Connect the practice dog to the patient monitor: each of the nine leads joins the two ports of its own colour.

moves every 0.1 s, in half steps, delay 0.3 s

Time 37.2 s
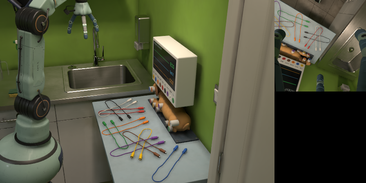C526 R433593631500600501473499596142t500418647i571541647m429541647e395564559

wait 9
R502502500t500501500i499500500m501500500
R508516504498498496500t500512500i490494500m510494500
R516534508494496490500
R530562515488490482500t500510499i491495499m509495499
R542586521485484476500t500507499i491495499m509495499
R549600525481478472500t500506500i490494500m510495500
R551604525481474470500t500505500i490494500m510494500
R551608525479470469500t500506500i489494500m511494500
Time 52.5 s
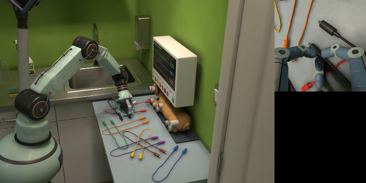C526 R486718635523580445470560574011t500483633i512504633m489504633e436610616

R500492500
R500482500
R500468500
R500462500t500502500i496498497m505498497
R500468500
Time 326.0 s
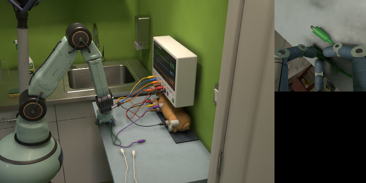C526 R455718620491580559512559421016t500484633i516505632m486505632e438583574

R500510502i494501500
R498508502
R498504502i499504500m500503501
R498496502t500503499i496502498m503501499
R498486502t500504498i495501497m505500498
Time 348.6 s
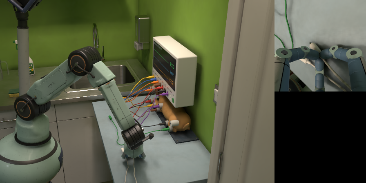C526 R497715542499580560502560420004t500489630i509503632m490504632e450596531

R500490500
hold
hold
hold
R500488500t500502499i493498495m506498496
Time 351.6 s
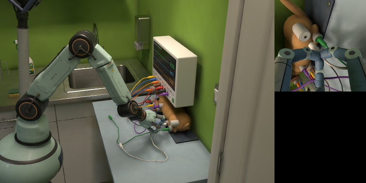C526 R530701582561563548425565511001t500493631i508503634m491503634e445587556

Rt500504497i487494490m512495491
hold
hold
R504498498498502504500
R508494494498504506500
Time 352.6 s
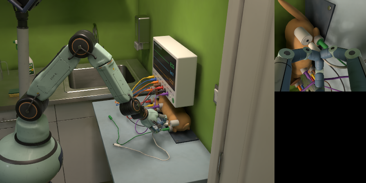C526 R532700582561565545423563512001t500493631i508503634m491503634e445587556

R512500502
R520498502t500505497i486494489m513494490
R526498505500502500500t500506496i485493488m514493489
R530500507t500507496i484491487m516492488
R534502509m516491488
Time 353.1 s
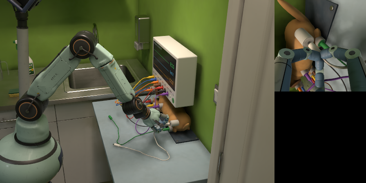C526 R534701583560566545423562511001t500493630i508503634m491504634e446588557

R530502507
R530502509
R524502507t500504497i483489487
R514504504
R506504502
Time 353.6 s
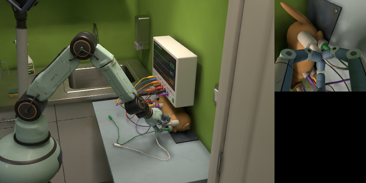C526 R537700583560567545422562512001t500496629i508506633m491507633e447589557

R500502500
R500502500
hold
hold
R502502500
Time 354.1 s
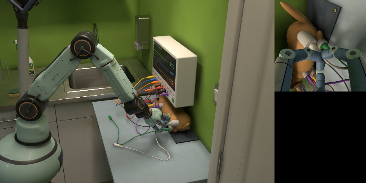C526 R536700583560566545423562512001t500494630i508504634m491505634e446588557

R500502500t500501498i489494490m510495491
R498502500t500493501i501501496m499501496
R496500498t500487502i509506498m492506499
R492498498t500487503i510508499m491507500
R488496496t500491502m492506501
R480488494t500497501i504503501m496502501
R472474493
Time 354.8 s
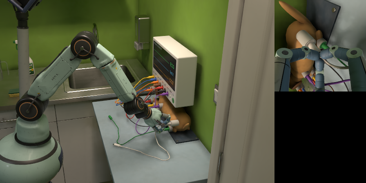C526 R535700583560566545423562512007t500487631i510505631m490505631e446588557

R466454493
R464434493500498500500
R466416499500492498500
R468408509498484496500
R459416523492470494500
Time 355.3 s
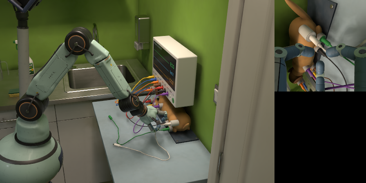C526 R529694581560566545423562512026t500479633i518511632m482510633e439582556

R447434535488456492500
R437466541488446490500
R431498544486440490500
R433528546486440490500
R431548548488438490500
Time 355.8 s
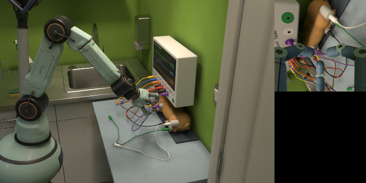C526 R518672586553566553426567492026t500479633i518511632m482510633e421571556

R431556548488438488500
R431556548488438488500
R429558548488438490500
R431556548488440490500
R433556548486440488500
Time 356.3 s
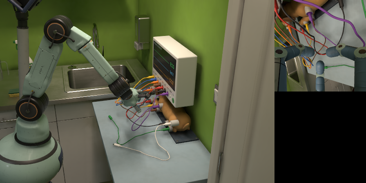C526 R498680598526569567451570448026t500479633i518511632m482510633e422572558

R433556548486442488500
R437556545488446490500
R447554537490454492500
R463546523494468494500
R480532514496482496500
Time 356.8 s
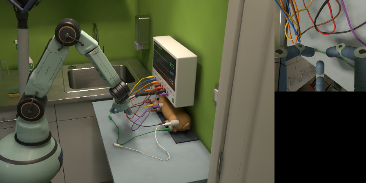C526 R478696612496576564497564424026t500479633i518511632m482510633e430577563

R492516506498492498500
R498504502
hold
hold
R494502508
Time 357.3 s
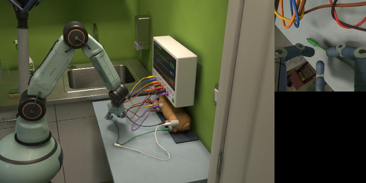C526 R469706618484580557521559422026t500479633i518511632m482510633e435581569

R488504518
R481510532502502500500
R477516537
R479526536500502502500
R483534526
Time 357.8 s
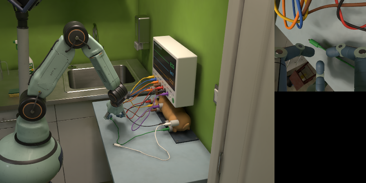C526 R467707620485580558521560423026t500479633i518511632m482510633e435581570

R492538516
R498534506t500506499i496498500m505498499
R500524500
R500514500t500505500i496497500m504498500
R498508500t500504500i496498500m504498500
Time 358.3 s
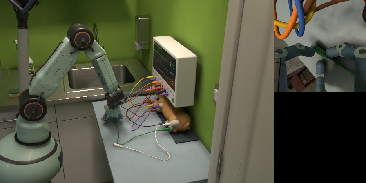C526 R463715628484580558519560422025t500479633i518511632m482510633e439585576

R498506500t500503500i496499501m504498501
Rt500499500i495499501m504498501
Ri495499500m500501500
Ri495499500
R500506502t500501500i498501499m503500499
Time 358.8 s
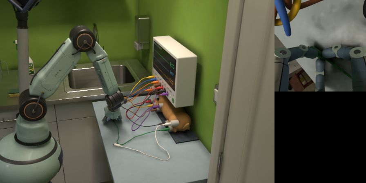C526 R463717627485580558520560423012t500485632i513506633m488506633e441587577

R500504500t500503498i496500497m506499497
R500500500t500504498m506498497
R500490500i495499497
R500478500
R500466500m504498498
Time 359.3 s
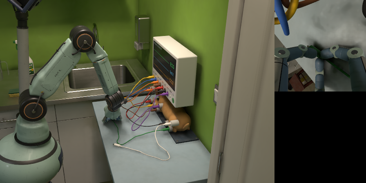C526 R463718627485580558519560422009t500485631i510504632m489505632e441587577

R500464500
R500470500t500501500
R500478500m505499498
R500490500
hold
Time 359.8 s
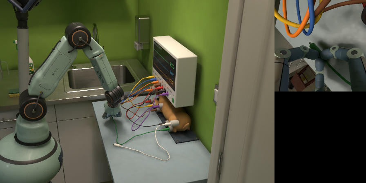C526 R463710627485580558519560423006t500487631i509504632m490504632e436583575

R500500500t500501500i495498497m505498497
hold
R500496500500502500500t500502499i493498496m506497496
R502484498502508500500t500505498i489495493m510495493
R502466494504516500500t500507496i487494490m513494490
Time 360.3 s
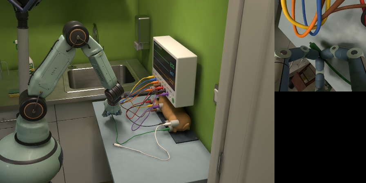C526 R463708627484580558519560423006t500488631i510504632m491504632e434581574

R506440482504528502500t500507497i486494490m514494490
R513420470506540502500
R521410458508546502500
R529410453508548504500t500505497i485494489m515494489
R537414449508548504500t500506497
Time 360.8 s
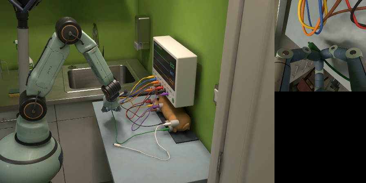C526 R464698625494578562506562422002t500492629i509502632m491503632e428576570

R543420447508548502500
R551422445508550502500
R555426443508552504500
R565442444508552504500
R575460446508552502500
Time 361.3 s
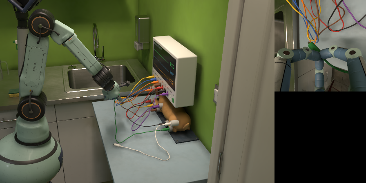C526 R475674611521573565470568433001t500492629i509503633m491503633e404566560

R591480444508554502500
R601496442508556504500
R607506442508556504500
R607510444508554502500
R601512454506546500500
